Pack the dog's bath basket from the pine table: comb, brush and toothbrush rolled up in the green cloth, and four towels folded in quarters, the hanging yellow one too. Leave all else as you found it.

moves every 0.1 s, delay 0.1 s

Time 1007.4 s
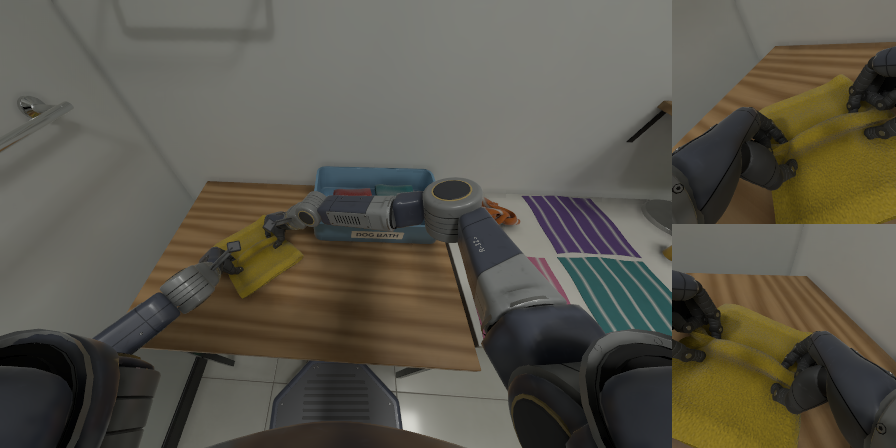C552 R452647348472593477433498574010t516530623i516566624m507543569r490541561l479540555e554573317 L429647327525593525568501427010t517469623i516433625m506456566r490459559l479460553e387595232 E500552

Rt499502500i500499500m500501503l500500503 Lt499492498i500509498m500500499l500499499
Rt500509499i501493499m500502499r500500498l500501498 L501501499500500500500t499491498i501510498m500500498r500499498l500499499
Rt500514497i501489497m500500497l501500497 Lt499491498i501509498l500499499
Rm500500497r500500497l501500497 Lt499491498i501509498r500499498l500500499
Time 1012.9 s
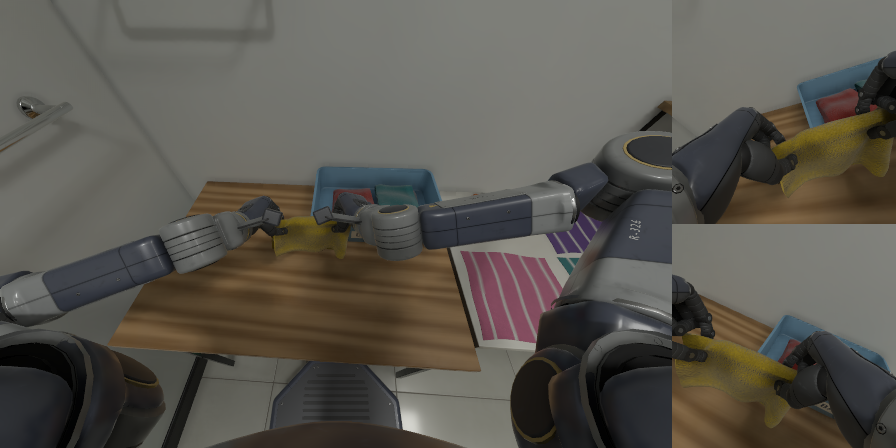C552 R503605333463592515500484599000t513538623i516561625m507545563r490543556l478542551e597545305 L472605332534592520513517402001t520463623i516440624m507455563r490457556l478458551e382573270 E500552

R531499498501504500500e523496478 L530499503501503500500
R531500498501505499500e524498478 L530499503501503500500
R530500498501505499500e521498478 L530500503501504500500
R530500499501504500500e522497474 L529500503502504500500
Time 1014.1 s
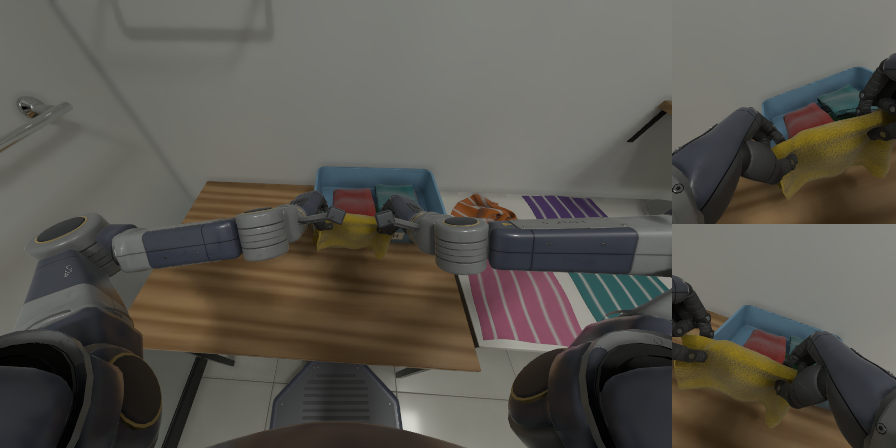C552 R529605333466591523513481597000t513538623i516561625m507545563r490543556l478542551e617542283 L497605335536591518502519402001t520463623i516440624m507455563r490457556l478458551e401576297 E500552

hold
hold
hold
hold
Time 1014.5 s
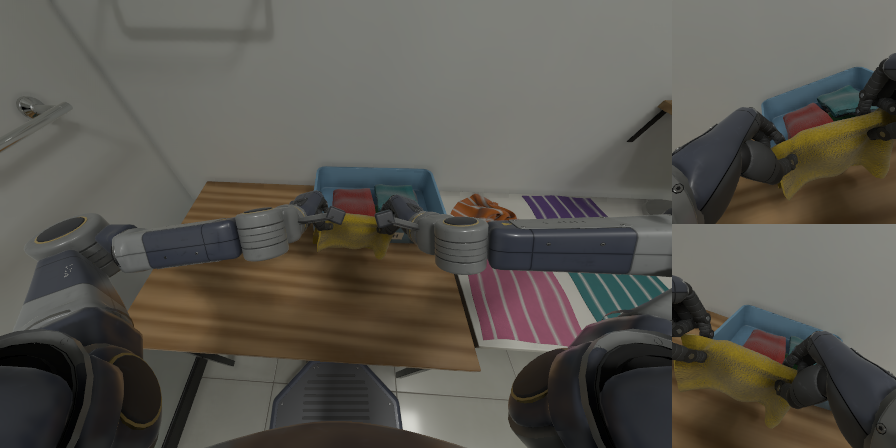C552 R529605333466591523513481597000t513538623i516561625m507545563r490543556l478542551e617542283 L497605335536591518502519402001t520463623i516440624m507455563r490457556l478458551e401576297 E500552

hold
hold
hold
hold
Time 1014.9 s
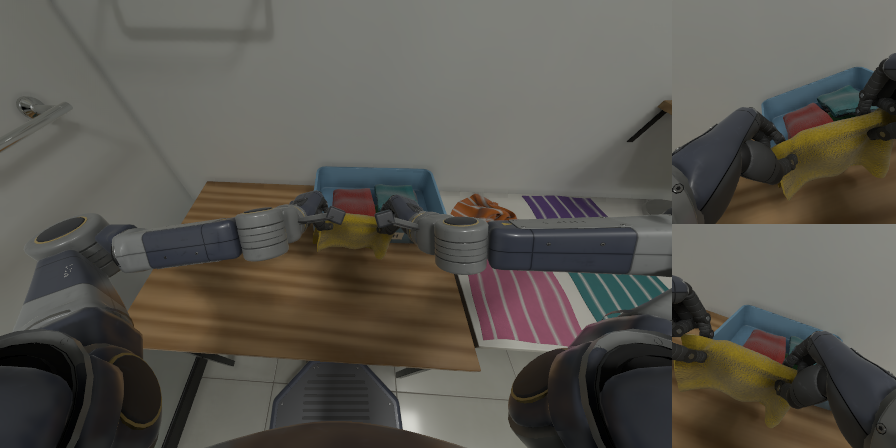C552 R529605333466591523513481597000t513538623i516561625m507545563r490543556l478542551e617542283 L497605335536591518502519402001t520463623i516440624m507455563r490457556l478458551e401576297 E500552

R499502514499500500500 L498502514
R498504529498499500500 L496504529499501501500e497495499
R497504534498499500500 L495505534498501501500e499493501
R498504532498499500500 L496504533498501500500e500495502
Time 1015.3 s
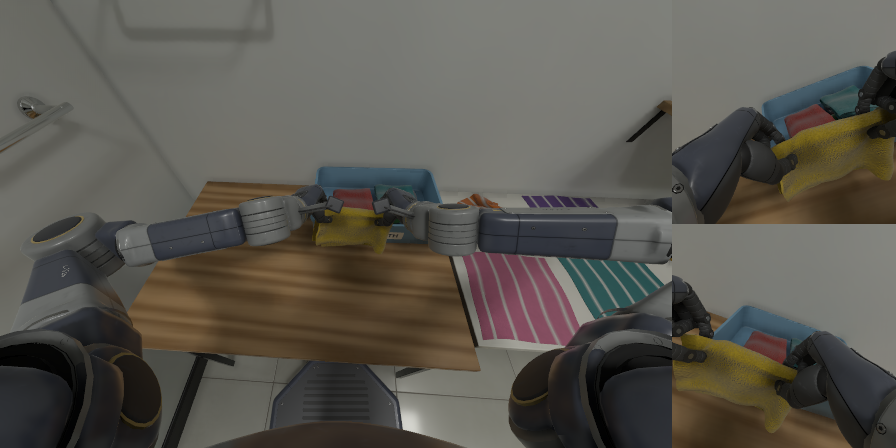C552 R528607341466592521512483598000t513538623i516561625m507545563r490543556l478542551e616543285 L497607343536592517501518402001t520463623i516440624m507455563r490457556l478458551e401575297 E500552

R499504530498500500500 L497504531498501500500e502497503
R499504529498500500500 L497504529498501500500e504497504
R500505527 L498504527e505497505
R501505525499499500500 L499505526498500500500e506498506
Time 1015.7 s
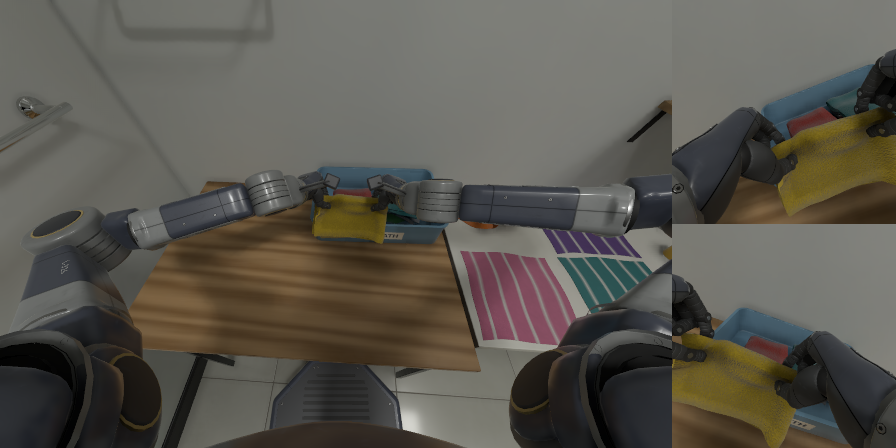C552 R527609354466592517511486598000t513538623i516561625m507545563r490543556l478542551e612541290 L496609356536592513499514401001t520463623i516440624m507455563r490457556l478458551e402573298 E500552

R502505524498499500500 L500506525498501500500e508498507
R502506524498499500500 L500506524498501500500e508498507
R502506524498500500500 L500506524e510499508
R502507525498500500500 L500506526499500500500e510498508
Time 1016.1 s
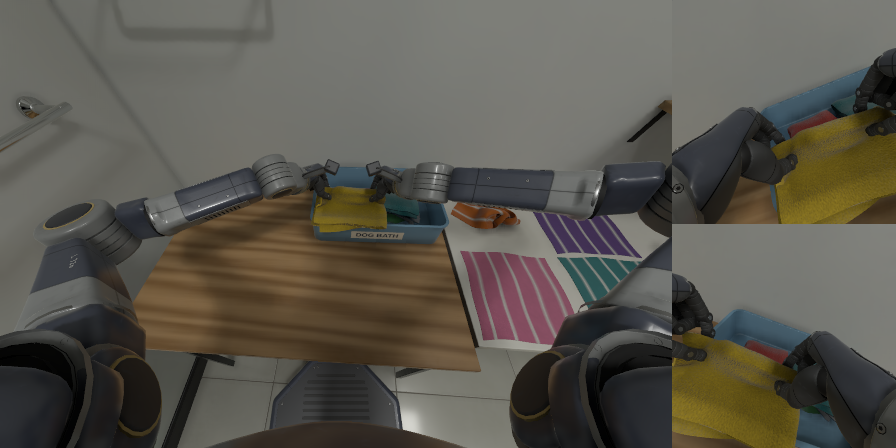C552 R528612365465593514510489599000t513538623i516561625m507545563r490543556l478542551e608541294 L496612367536593510498511401001t520463623i516440624m507455563r490457556l478458551e405572301 E500552

R502508528498499500500 L501508529498501500500
R502510531498499501500e484502515 L500510532497501500500
R502511532497499501500 L500511533497501500500
R502511531497499500500 L500511532497501500500
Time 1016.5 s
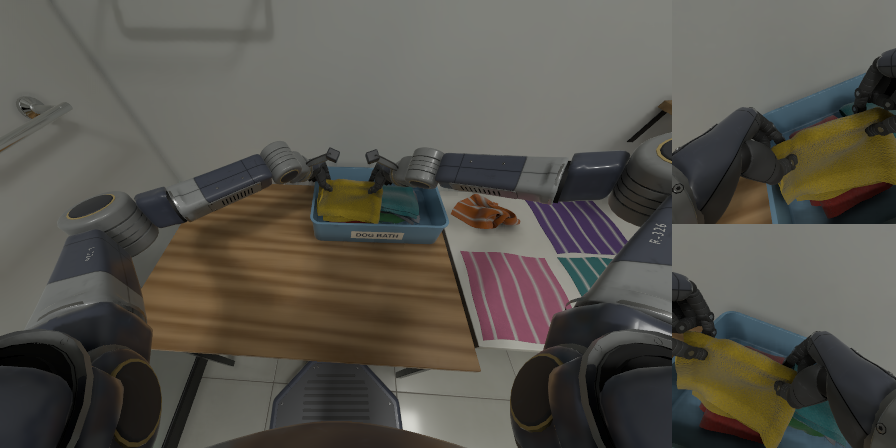C552 R528616378464593510508493599001t513537623i516561624m507545563r490543556l478542551e603542299 L497616380536593505497507400001t520463623i516440624m507455563r490457556l478458551e411571305 E500552

R502512527498499500500t503511496 L500512528498501500500
R502513523498499500500 L500513524498501500500
R502514519498500500500 L500514519
R502513515498500500500 L500513516499500500500
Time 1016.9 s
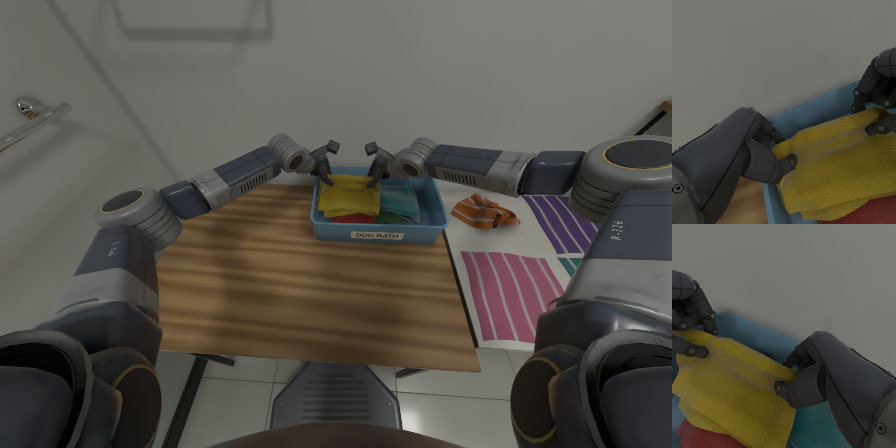C552 R529622389464593505507497600001t513537623i516560624m507545563r490543556l478542551e597547305 L497622392536593501495503400001t520463623i516440624m507455563r490457556l478458551e419573309 E500552

R501508508e492510506 L500508509499500500500
Re495502503 Le505498503
hold
R500499499
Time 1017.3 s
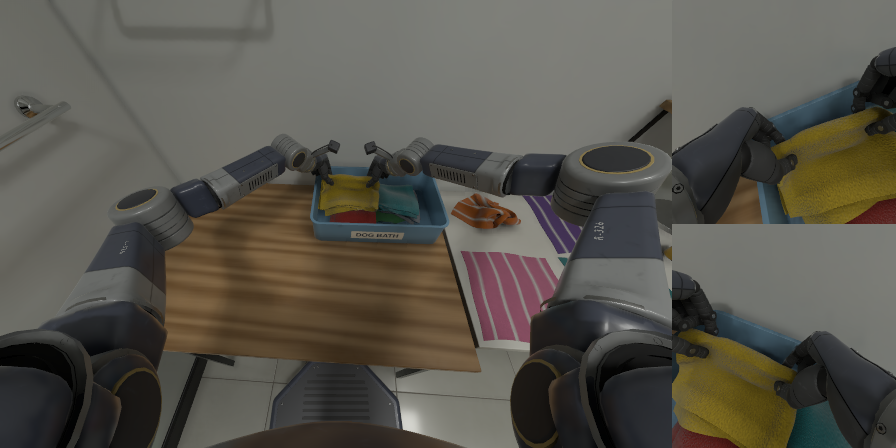C552 R529625393464593503507499600001t513537623i516560624m507545563r490543556l478542551e594551307 L498625395536593500495502400001t520463623i516440624m507455563r490457556l478458551e423574311 E500552

hold
hold
hold
hold
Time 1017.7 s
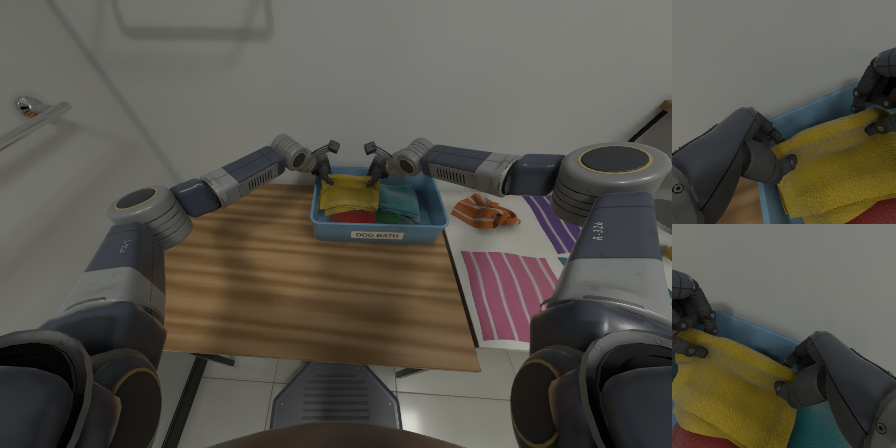C552 R529625393464593504507499600001t513537623i516560624m507545563r490543556l478542551e594551307 L497625395536593500495502400001t520463623i516440624m507455563r490457556l478458551e423573311 E500552

R501504501499499500500 L500504502499501500500
R501509504 L500510505498501501500
R501510505498499500500 L500510505498501501500
R501507504498499500500 L500506503498501500500
